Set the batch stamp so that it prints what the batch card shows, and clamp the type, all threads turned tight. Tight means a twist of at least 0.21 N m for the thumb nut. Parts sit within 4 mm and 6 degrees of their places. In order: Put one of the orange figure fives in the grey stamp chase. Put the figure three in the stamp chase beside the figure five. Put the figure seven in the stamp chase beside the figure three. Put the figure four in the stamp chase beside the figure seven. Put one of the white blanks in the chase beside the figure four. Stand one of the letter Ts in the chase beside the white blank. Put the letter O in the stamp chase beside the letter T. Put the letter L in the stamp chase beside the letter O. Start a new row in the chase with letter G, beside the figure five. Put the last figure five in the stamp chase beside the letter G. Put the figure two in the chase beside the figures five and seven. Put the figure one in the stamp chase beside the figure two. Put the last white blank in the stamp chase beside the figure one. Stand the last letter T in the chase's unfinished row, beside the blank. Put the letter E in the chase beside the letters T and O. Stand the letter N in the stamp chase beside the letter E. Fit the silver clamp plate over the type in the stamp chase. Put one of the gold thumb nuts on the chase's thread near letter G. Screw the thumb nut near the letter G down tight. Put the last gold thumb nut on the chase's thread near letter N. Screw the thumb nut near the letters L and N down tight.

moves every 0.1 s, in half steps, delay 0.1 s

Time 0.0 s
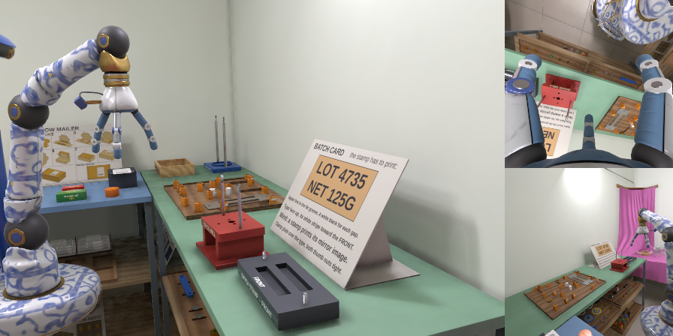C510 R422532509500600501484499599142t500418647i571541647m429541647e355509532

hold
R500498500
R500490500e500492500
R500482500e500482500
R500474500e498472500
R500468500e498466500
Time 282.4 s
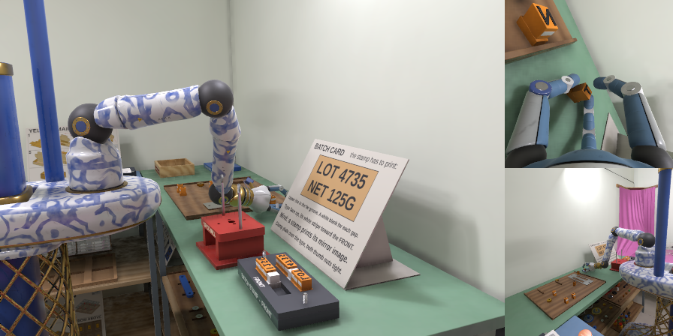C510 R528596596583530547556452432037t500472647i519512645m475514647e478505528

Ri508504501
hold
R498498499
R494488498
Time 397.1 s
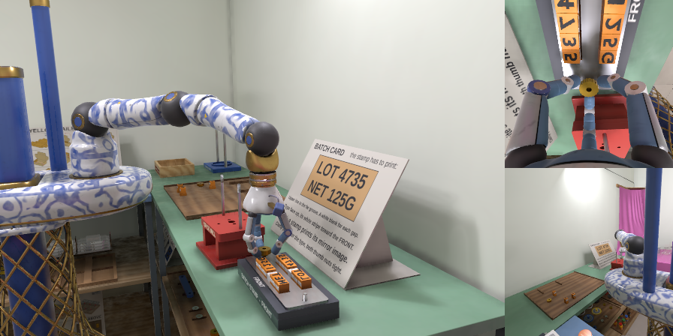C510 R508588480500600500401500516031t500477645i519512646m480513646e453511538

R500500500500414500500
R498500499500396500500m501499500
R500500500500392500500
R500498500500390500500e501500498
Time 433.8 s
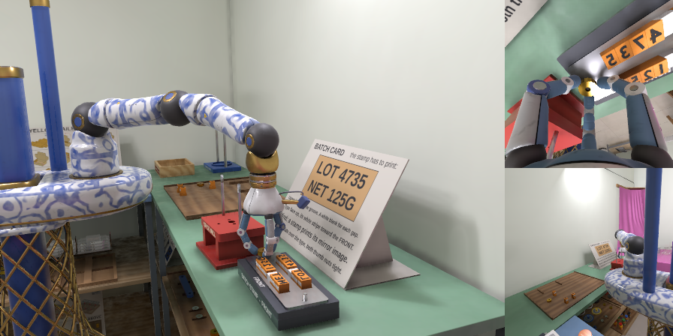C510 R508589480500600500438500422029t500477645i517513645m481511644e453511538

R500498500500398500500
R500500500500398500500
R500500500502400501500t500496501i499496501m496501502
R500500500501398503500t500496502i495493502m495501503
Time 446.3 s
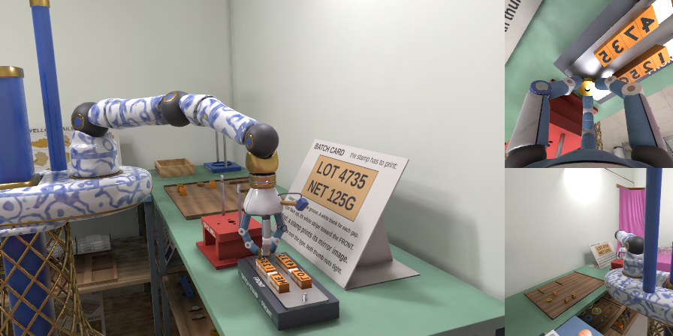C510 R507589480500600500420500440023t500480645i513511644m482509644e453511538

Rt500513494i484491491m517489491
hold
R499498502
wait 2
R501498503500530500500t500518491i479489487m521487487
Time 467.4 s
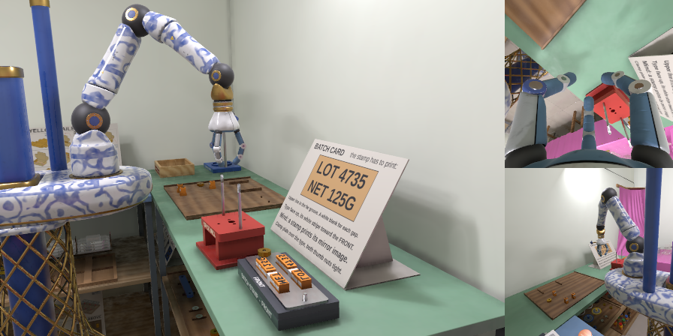C510 R479553574500600499573499432044t500470647i526515647m474515647e415445594

R475522589502442501500e479496518
R472522590502442501500
R472524590502444501500
R474524590502444501500
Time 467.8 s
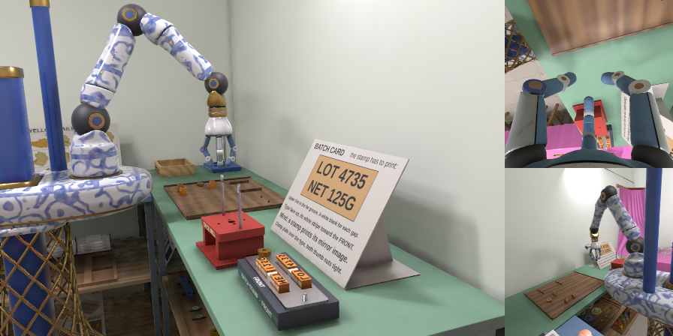C510 R474558592500600499593500464044t500470647i526515647m474515647e411444597

R475524589502442501500
R472522590502442501500
R472522590502442501500
R472524590502442501500
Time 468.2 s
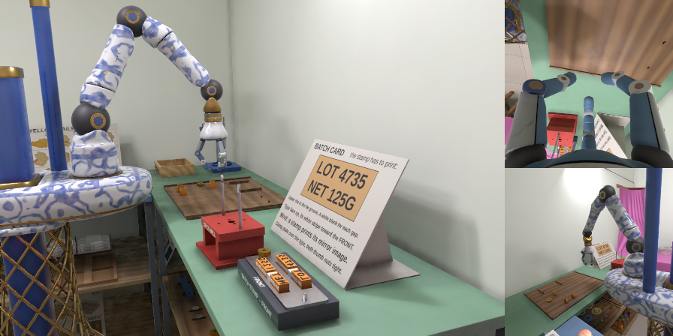C510 R467564614500600500599500513044t500470647i526515647m474515647e409445603

R474524590502444501500
R475522589500444500500
R475522589500442500500
R474522590502442501500
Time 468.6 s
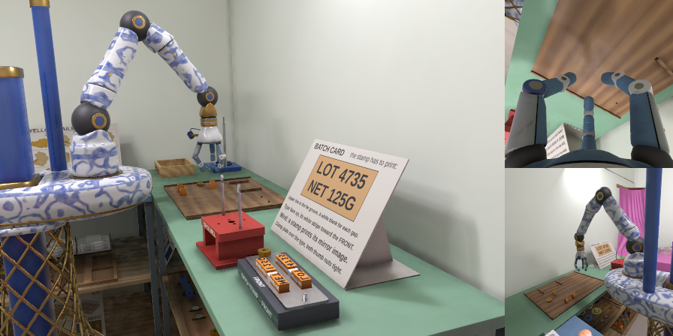C510 R461569633500600499585501553044t500470647i526515647m474515647e410448610

R474524590502444501500
R473524588502444501500
R472524590502442501500e502524541
R475522589502442501500
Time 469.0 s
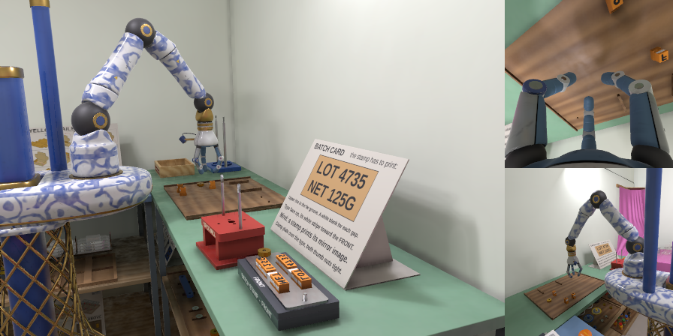C510 R456574650500600499559501581044t500470647i526515647m474515647e411452616

R474524590502442501500
R474524590503442499500
R473524588503444499500
R472522590502444501500
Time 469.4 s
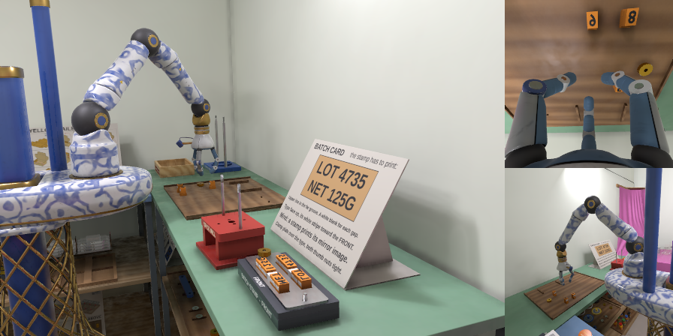C510 R450580673500600500513500599044t500470647i526515647m474515647e413460627

R474522590502444501500
R475524587502444501500
R477526577503450499500
R480528563503460499500
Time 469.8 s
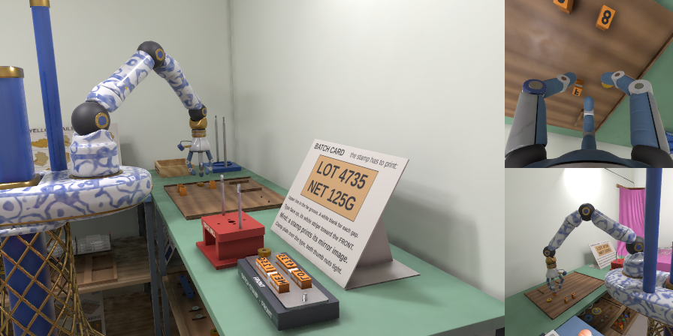C510 R444585691500600500472500596044t500470647i526515647m474515647e414470636

R486524544503472499500
R492516527500482500500
R495508513500490500500
hold
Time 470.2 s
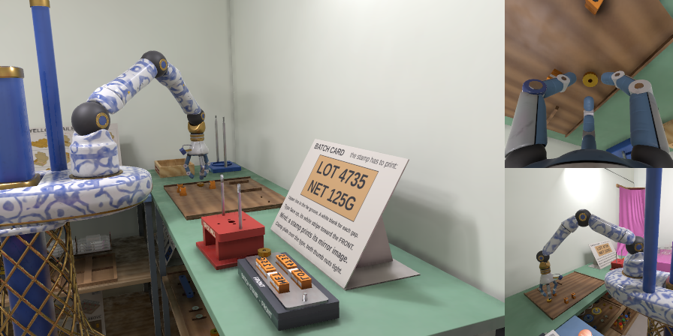C510 R442589698500600499458500591044t500470647i526515647m474515647e415476640

hold
hold
R505510504
R506522508503502499500
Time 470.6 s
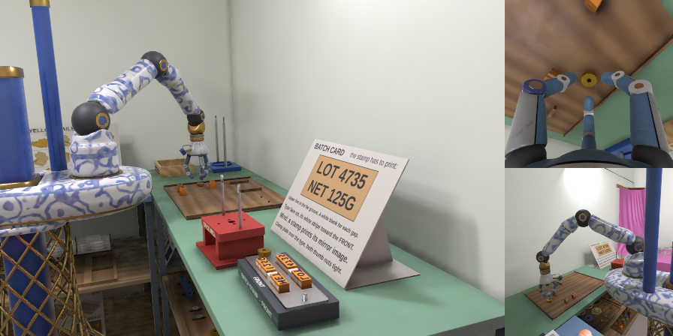C510 R442589698500600500458500591044t500470647i526515647m474515647e415476640

R504530508
R502530505
R501528503
R500522500
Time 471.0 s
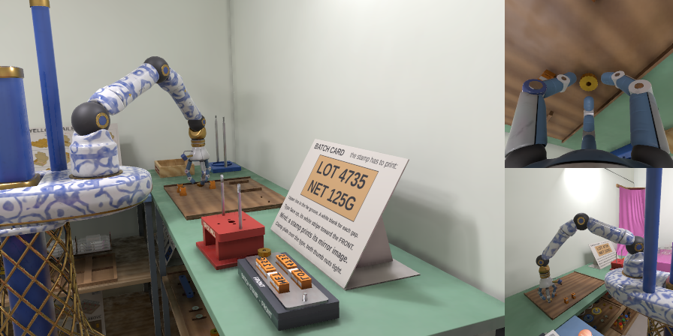C510 R443596700500600501458500591044t500470647i526515647m474515647e416481643

R499512497
hold
hold
Rt500503500i497498500m503499500
Rt500508500i493496500m507496500
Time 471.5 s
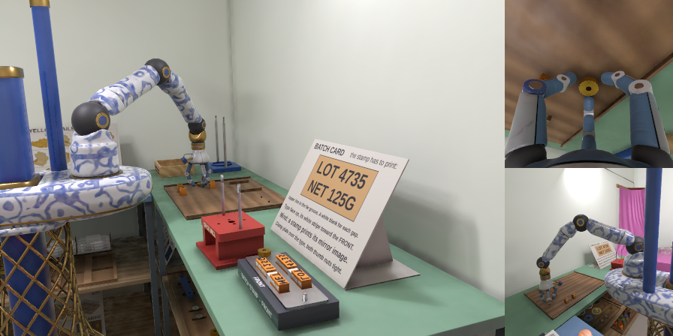C510 R443598700500600501458500591044t500470647i526515647m474515647e417482643

Rt500503499i497498499m503498499
Rt500510496i487492494m513492494
Rt500503500i497498500m503498500
Ri498499501
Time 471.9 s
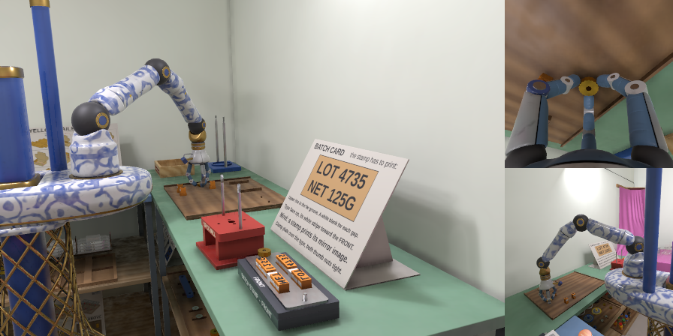C510 R443598700500600501458499591026t500478645i518510644m482510644e417482643

Rt500502500i496498499m504498499
Rt500512494i483490490m517491491
Rt500515492i480489487m519489488
Ri482490489m518490490
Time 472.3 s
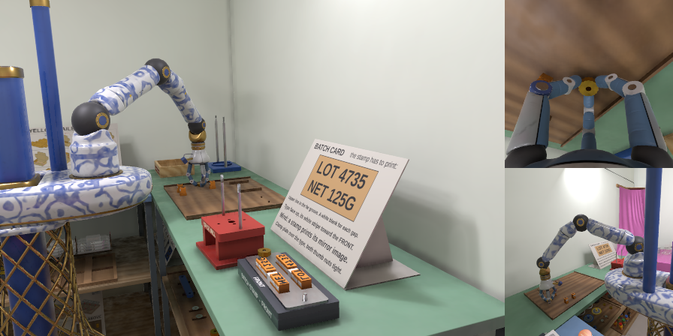C510 R443598700500600501458499591023t500480645i516509644m483510645e417482643

Rt500513494m517490490
hold
hold
R500476500
R502454501
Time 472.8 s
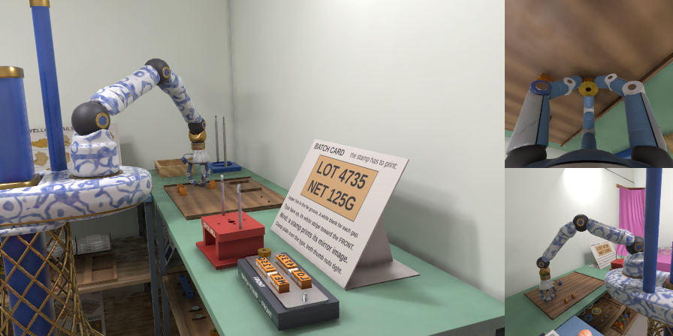C510 R443597700500600501458500591023t500480645i516509644m483510645e416481642

R500446500500506500500
R500452500499510502500t500514493i481491489m518489489
R500470500t500516492i478489487m521488487
Rt500519490i476488484m524486484
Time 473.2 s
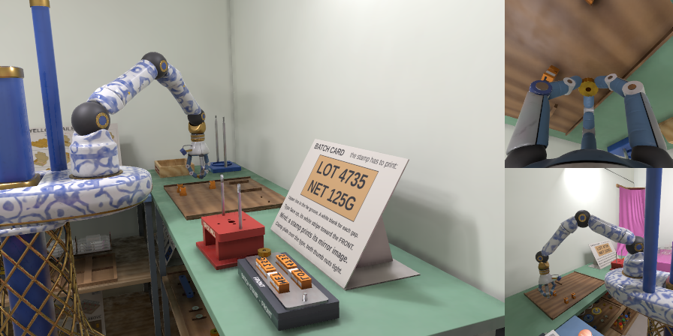C510 R443587700500600501462499593023t500480645i516509644m483509645e415476640

Rt500520489i474487483m525486483
Ri475487483
hold
B500495500
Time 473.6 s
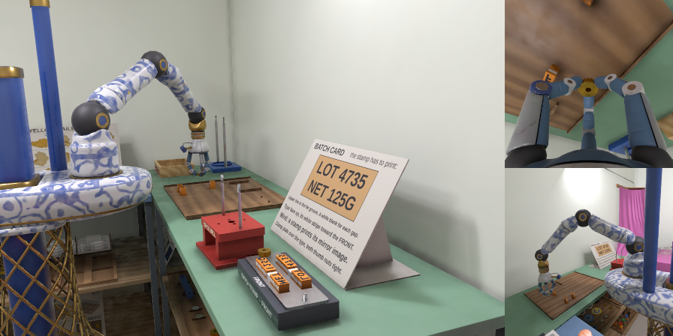C510 R443586700500600501462499593022t500480644i516509644m483510645e415476640

B500485500
B500474500
B500464500
B500456500
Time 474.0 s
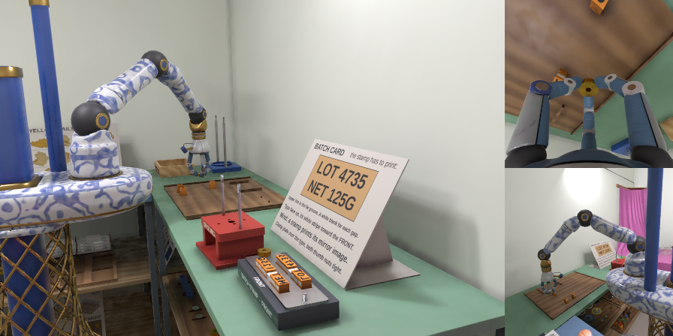C510 R445587694500600500462500593022t500480644i516509644m483510645e417476634

B499449501
Rt500514493i480491489m519489489 B499444501
Rt500512494i482493490m516490491 B500440500
B500439500
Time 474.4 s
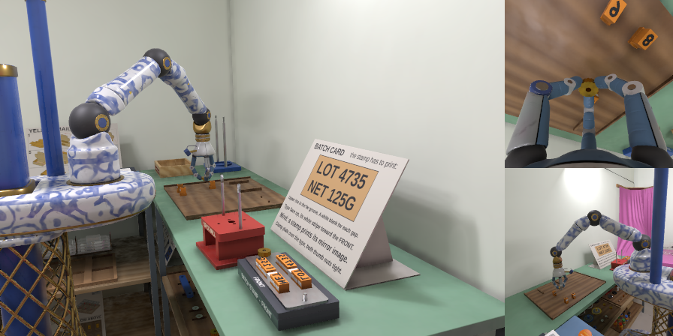C510 R451586674500600500462499593022t500480644i516509644m483510645e424476614

B500440501
Rt500515493i480490488m521489488 B499443500
Rt500517491i478488485m524487485 B499449500
Rt500518490i476487484m525487484 B500456500
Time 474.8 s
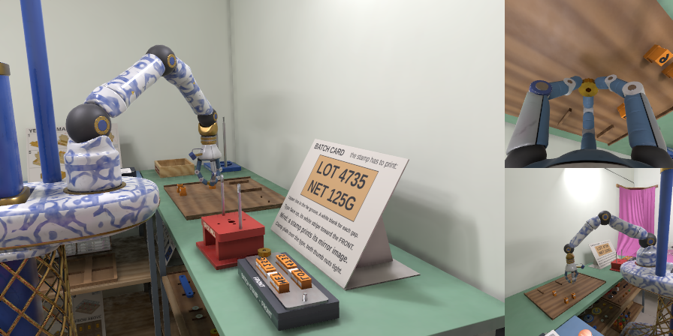C510 R460586649500600501462499593023t500480644i515510644m482509645e432476590

B500464500
B500474500
Rt500515492i479489487m522488487 B500485500
Rt500511495i483492491m518490491
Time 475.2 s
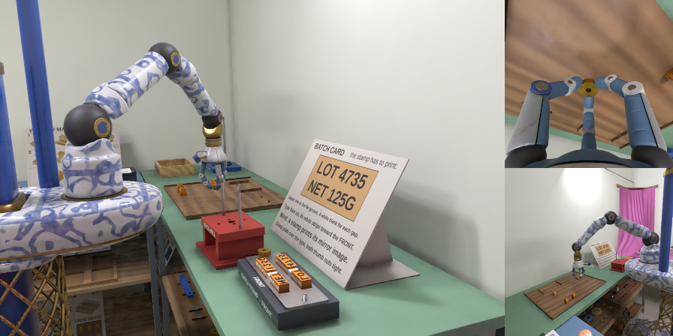C510 R465586634499600501462499593022t500481644i515509644m482510645e438476575

hold
Ri483492490
Rt500512494m518490490
hold
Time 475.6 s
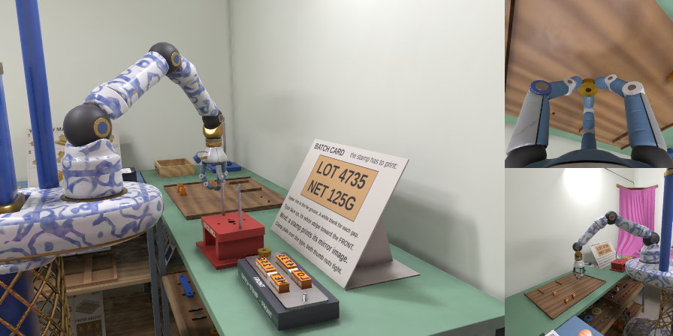C510 R466586633500600501462499593023t500480644i515510644m482510645e438476573

hold
R509494482
R519488460
R529482436
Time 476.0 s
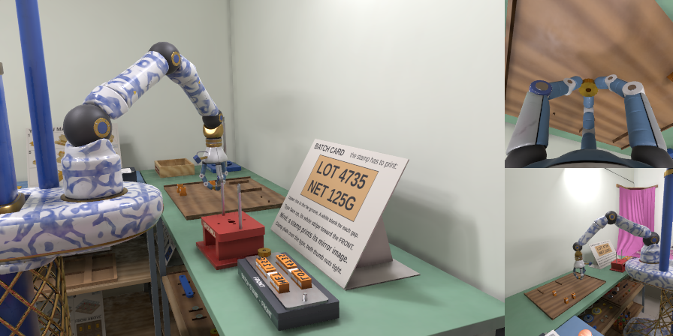C510 R466586632500600501462499593023t500480644i515510644m482510645e438475573

R539480421
R543476411t500513494i481491489m520490489
R544474407
R542474407t500516492i479489487m523488487
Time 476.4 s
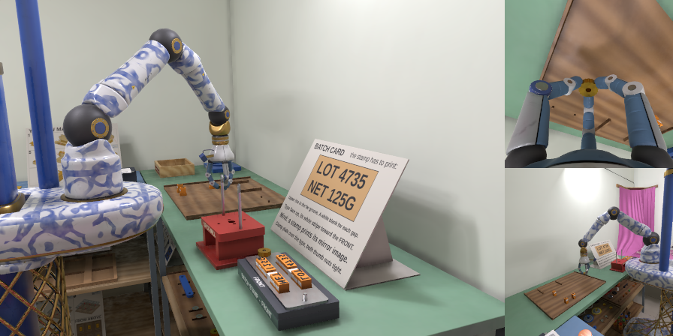C510 R474582616500600501462499593023t500480644i515510644m482510645e442466563

R542476407497502501500t500514493i480490488m521489488
R542476409t500515492i479489487m523488487
R542476407t500514493i480490488m521489488
R542476407t500512494i483492490m518491490
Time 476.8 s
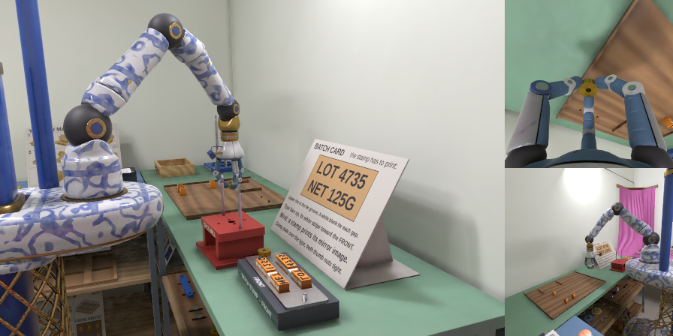C510 R485576593500600501463499593023t500481644i515510644m482510645e446457547

R540476406
R538476405
R538476405
R538476405t499513494i481491489m520490489
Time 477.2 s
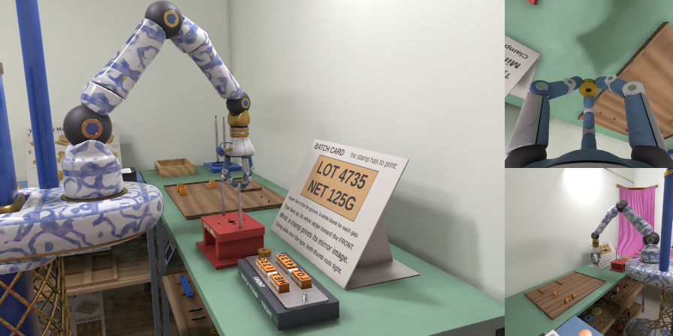C510 R492572575500600501463499593023t500481644i515510644m482510645e447453538

R537476405498502499500t499515492i478489486m523488486e496484458
R535476404t499518491i476488484m525487484e493486459
R531476403t499519490i475487483m527486483e496488458
R531476403e498490459
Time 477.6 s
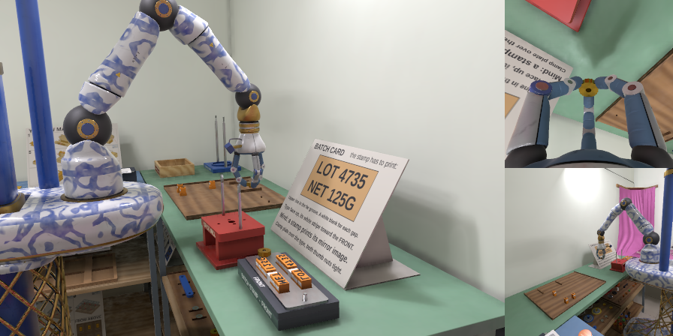C510 R501566552500600500464500593022t500481644i515510644m482510645e446449525

R530478405t499518490
R529478402
R527476401500502500500
R527478401
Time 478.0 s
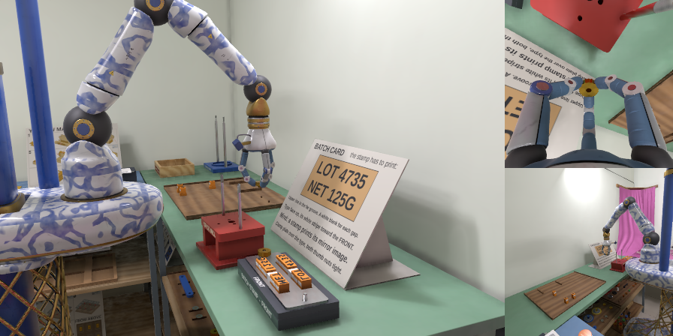C510 R508561531500600501464499593022t500481644i515510644m483510645e445447516

R525478403
R523478402
R522480399
R520488399497502501500
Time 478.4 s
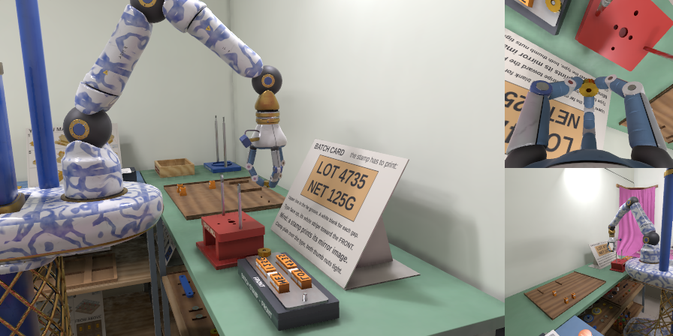C510 R513556509500600501464499593022t500481644i515510644m483510645e446448507

R520496399
R518506398
R518518398
R515528401
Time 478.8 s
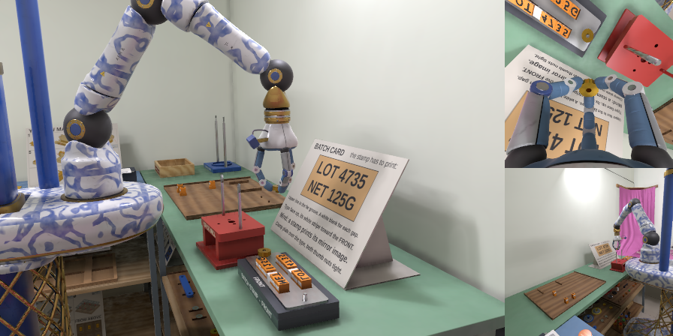C510 R517556490499600500465499594022t500481644i515510644m483510645e449450501

R514532403
R512534402
R512536402
R511536404
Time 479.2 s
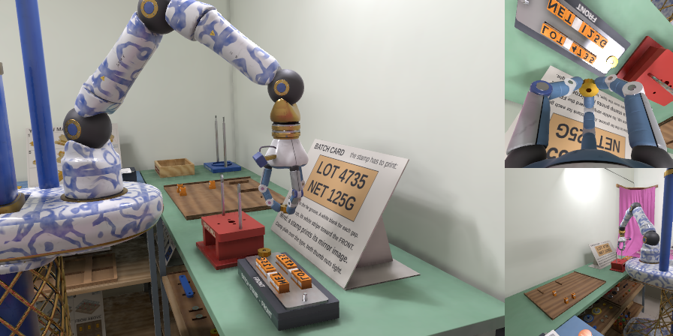C510 R520563468499600500465499594022t500481644i515510644m483510645e455457491

R511536404499502497500t499518490i474488482m527485482e525544456
R511536404
R511536404
R508534407t499517491i475489484
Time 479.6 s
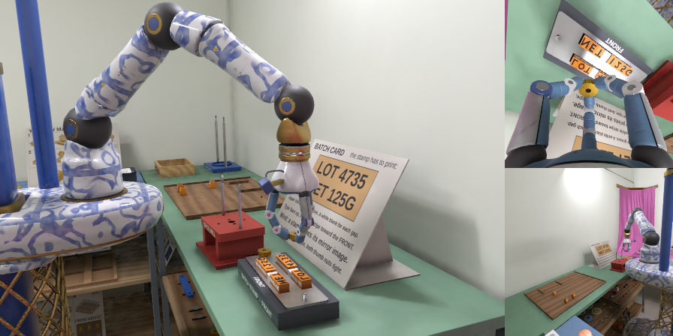C510 R523572444500600500466499594022t500482644i515509643m482511645e461471477

R507530417498502499500
R507522439
R506514460
R502506482t499517491i475490484m528484481
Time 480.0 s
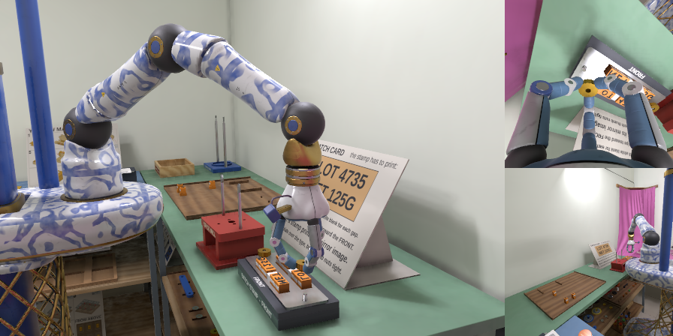C510 R524577429499600500467499594022t500482644i515509643m482511645e463479470

hold
hold
hold
R497512501502500494500
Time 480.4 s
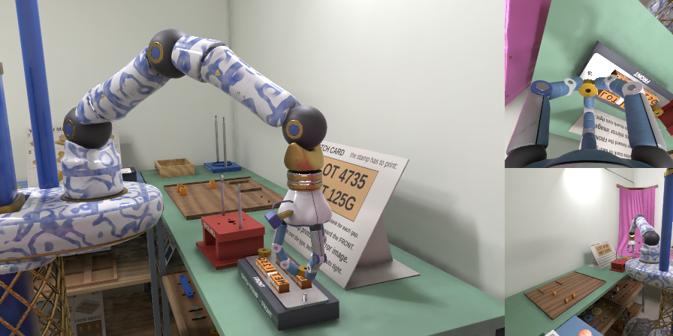C510 R524578427500600500467500594022t500482644i514509643m482511645e464481469

R495524502505500491500
R495530502506500489500
R497532503504500489500
R497528501
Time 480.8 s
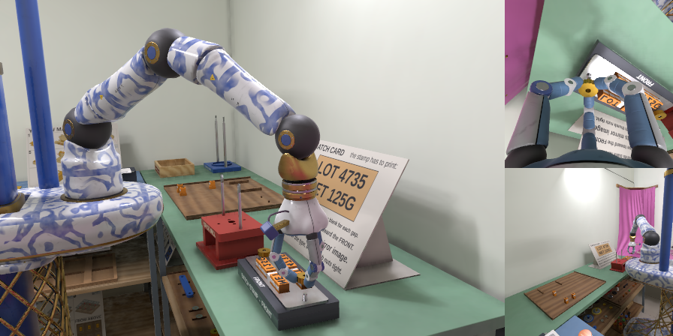C510 R524584427506600503467499594022t500482644i514509643m482511645e461481466

R498520499
R500510500
Rt499517491i475491485
hold
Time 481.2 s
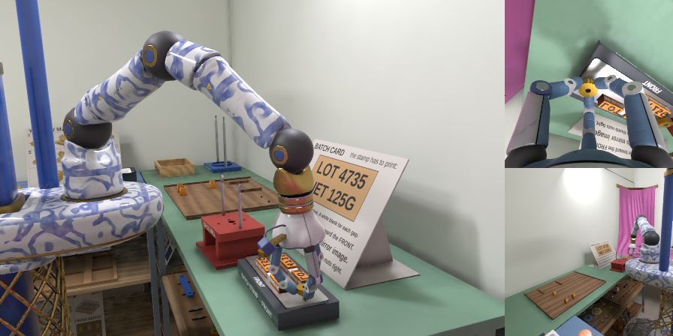C510 R524587427508600503467499594022t500482644i514509643m482511645e462482465

hold
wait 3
R501498498t499516491i476491485
Rt499516491
R500500500t499516491
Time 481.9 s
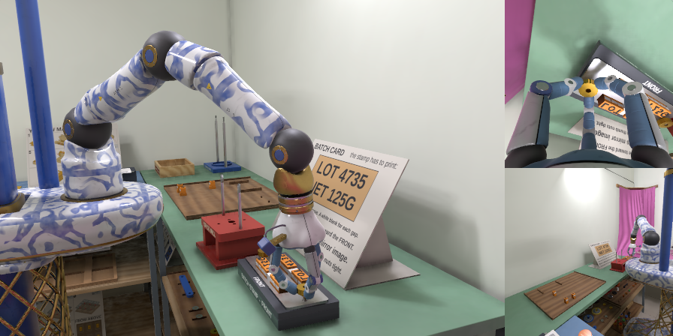C510 R524587427508600503467500594022t500482644i514509643m482511646e462482465

Rt499516491
Rt499516491
R500502500t499516491
R500504500t499516492
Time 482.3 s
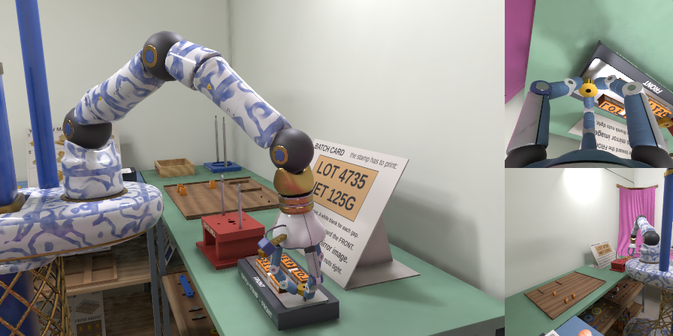C510 R524587427508600503467500594022t500482643i514509643m482511646e462482465

R500506500t499516492
R500506500500506500500t499516492
R499504502500546500500t499516492
R497500503500588500500t499516492
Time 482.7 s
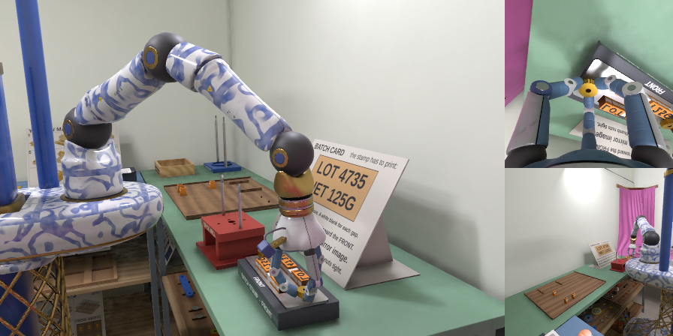C510 R524589427508600503472499596022t500482644i514509643m482511645e462483465

R499500504500608500500t499516491m527484481
R499500504500610500500t499516491i476492486m528484481
R499500504500610500500t499516492e529500549
R499500502500610500500t499516492m529484480
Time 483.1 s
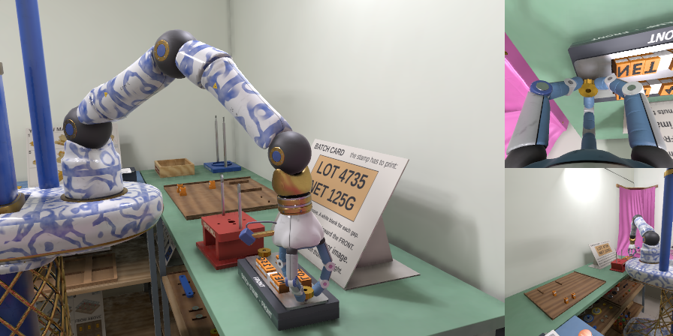C510 R524589428508600497549499587022t500482644i514509643m482511646e466481472

R501500503499612502500t499516492m528485481
R501500503499612502500t499516492
R501500503498610499500t499515492m528483480
R502500501498610499500t498515492
